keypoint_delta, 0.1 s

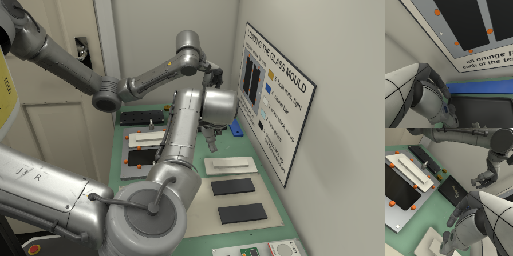R 67 536 663, 15 99 4, -17 -2 99, 2, tips 18 38 122, 19 64 124, 7 47 76, -11 44 68. L 83 525 956, 0 100 -1, -72 0 -69, 5, tips 17 -35 122, 19 -66 124, 7 -46 80, -11 -43 71. Base. Camera 611, 1 58 81, 100 -2 0

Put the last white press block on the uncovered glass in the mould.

R505501500499500495498500506t499495500i499504500m500500502r500499503 L500500500504500503497500497t500500500i500500500m500500500r500500499
